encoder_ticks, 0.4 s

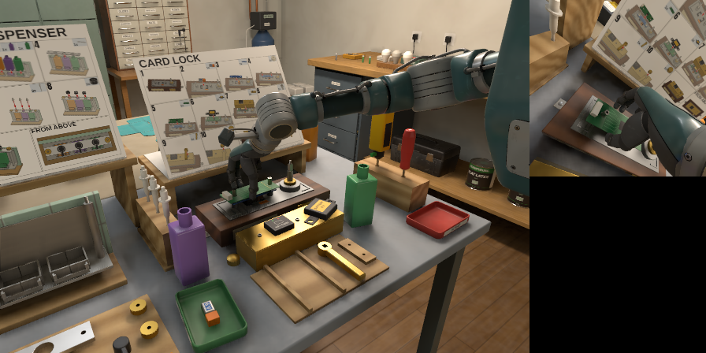R joints 69 6 -90 75 34 -70 76, 604 138 888, 0 1 -100, 100 8 0, 51, tips 15 14 124, 24 80 126, 7 80 125, -10 40 66, -21 39 59. Torso joints 755. Camera -85 472 1288, 78 -44 -44, -50 -87 -1
2832,2112,1021,2906,2437,1253,2911,51,15,14,124,24,80,126,7,80,125,-10,40,66,-21,39,59,755

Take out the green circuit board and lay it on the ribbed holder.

2832,2112,1021,2906,2437,1253,2911,29,15,24,124,24,67,126,7,68,125,-10,41,66,-21,39,59,755
